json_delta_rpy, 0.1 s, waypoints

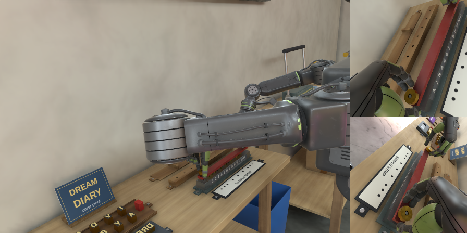R 470 -189 78, 1 0 -100, -3 100 0, 36, tips 15 21 124, 24 73 126, 6 72 125, -10 41 66, -22 39 59. L 468 103 76, -1 0 -100, -78 63 1, 36, tips 15 -21 124, 24 -72 126, 7 -72 126, -10 -40 66, -22 -39 60. Base. Camera -66 756 538, 67 -68 -29, -73 -68 -8

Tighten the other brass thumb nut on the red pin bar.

{"right": {"position": {"x": 1.1, "y": 1.0, "z": -1.8}, "rotation": {"roll": -0.3, "pitch": 0.2, "yaw": 38.0}, "thumb": {"thumb_x": -0.2, "thumb_y": -0.2, "thumb_z": 0.0}, "index": {"index_x": 0.1, "index_y": 0.2, "index_z": 0.0}, "middle": {"middle_x": 0.0, "middle_y": 0.1, "middle_z": 0.0}, "ring": {"ring_x": 0.0, "ring_y": 0.1, "ring_z": -0.3}, "little": {"little_x": 0.5, "little_y": 0.4, "little_z": -0.3}}, "left": {"position": {"x": 1.6, "y": -0.1, "z": 0.1}, "rotation": {"roll": 0.1, "pitch": -0.3, "yaw": 34.0}, "thumb": {"thumb_x": 0.1, "thumb_y": -0.1, "thumb_z": 0.0}, "index": {"index_x": 0.0, "index_y": 0.1, "index_z": 0.0}, "middle": {"middle_x": 0.0, "middle_y": -0.2, "middle_z": 0.0}, "ring": {"ring_x": -0.1, "ring_y": 0.1, "ring_z": -0.9}, "little": {"little_x": 0.0, "little_y": 0.0, "little_z": -0.1}}, "base": {"forward": -0.7, "left": 0.2, "turn_left": 0.0}}
